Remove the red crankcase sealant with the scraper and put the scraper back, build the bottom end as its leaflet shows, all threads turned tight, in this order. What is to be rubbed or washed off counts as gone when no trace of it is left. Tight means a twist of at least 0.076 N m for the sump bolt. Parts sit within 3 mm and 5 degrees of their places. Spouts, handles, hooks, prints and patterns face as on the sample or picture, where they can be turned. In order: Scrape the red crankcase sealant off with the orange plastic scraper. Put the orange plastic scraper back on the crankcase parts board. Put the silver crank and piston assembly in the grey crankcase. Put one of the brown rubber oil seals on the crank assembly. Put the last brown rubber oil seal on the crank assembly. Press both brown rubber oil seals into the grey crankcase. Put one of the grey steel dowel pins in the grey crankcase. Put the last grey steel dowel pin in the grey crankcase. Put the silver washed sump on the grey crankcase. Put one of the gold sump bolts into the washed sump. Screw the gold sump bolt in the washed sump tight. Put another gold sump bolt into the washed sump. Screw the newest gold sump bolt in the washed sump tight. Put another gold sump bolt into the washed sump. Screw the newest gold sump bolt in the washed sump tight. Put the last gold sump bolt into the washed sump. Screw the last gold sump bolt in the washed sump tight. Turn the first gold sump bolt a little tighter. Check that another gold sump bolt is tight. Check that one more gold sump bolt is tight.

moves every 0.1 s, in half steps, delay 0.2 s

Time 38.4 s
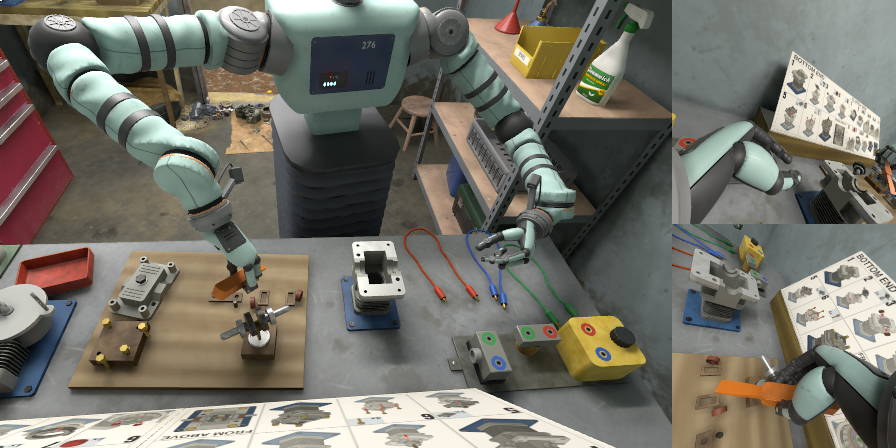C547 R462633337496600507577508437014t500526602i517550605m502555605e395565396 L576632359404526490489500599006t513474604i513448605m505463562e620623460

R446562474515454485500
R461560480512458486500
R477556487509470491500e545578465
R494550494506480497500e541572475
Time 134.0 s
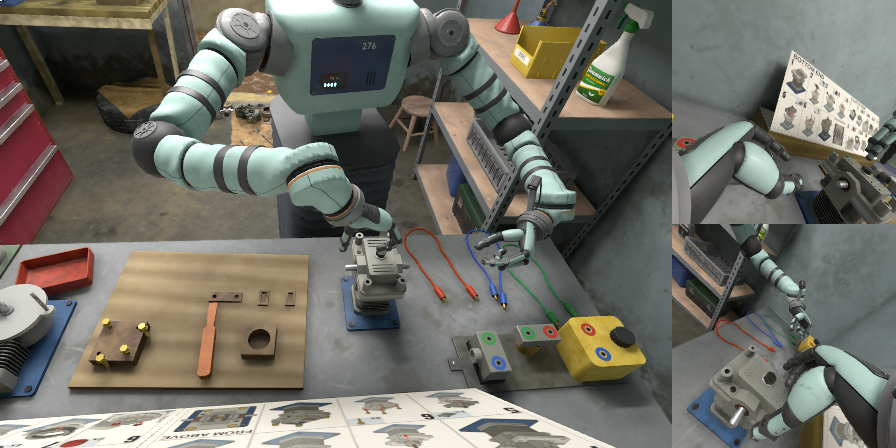C547 R519621351501600506600499509060t512493604i515587605m505545585e431592374 L576632359404526490490500600012t513478604i513444605m505463562e619624460

Rm501498494
Rm501499496
hold
Rm500500497
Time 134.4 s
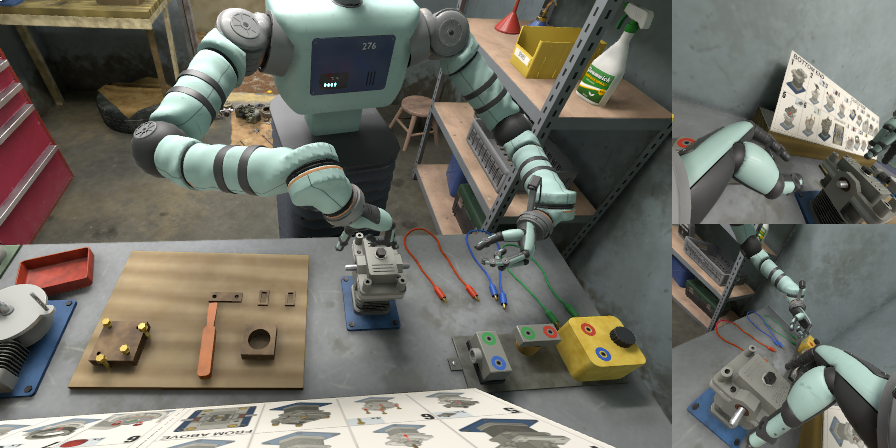C547 R519621351501600506600499509059t513490603i513586605m505537565e431592374 L576632359404526490490500600012t513478604i513444605m505463562e619624460

Rt500506501i500497500
R487498499500504500500t500510499i500492497
R472498493500512500500t500513494i500489491
R449498485499520502500t500513488i500491489
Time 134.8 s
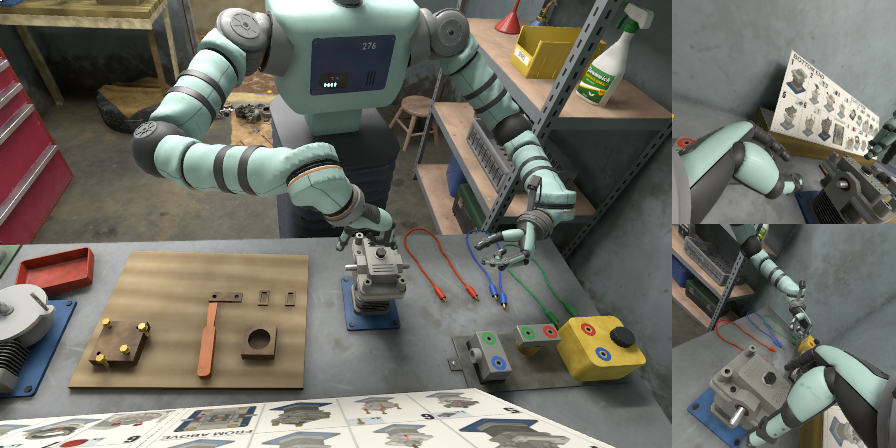C547 R518621351501600506600499506048t513497604i513579606m505537563e430592374 L576632359404526490490500600012t513478604i513444605m505463562e619624460

R425498479499528502500t500511488i500492488
R405500472497534501500t500511492i500491493e425498536
R392502467497538501500t501511496i501490496
R386504466499540502500t501510498i501491499
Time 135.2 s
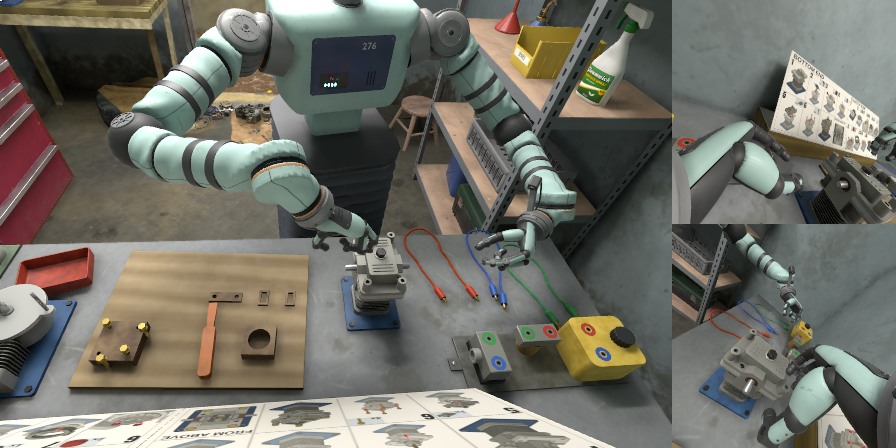C547 R503622346501600505599500487030t513510592i513568593m505537563e417591380 L576632359404526490490500600012t513478604i513444605m505463562e619624460

R386506466501542503500t500504499
R387508464499542502500i501495500
R387510464499540502500
R386512466499540502500t500501500i500498500
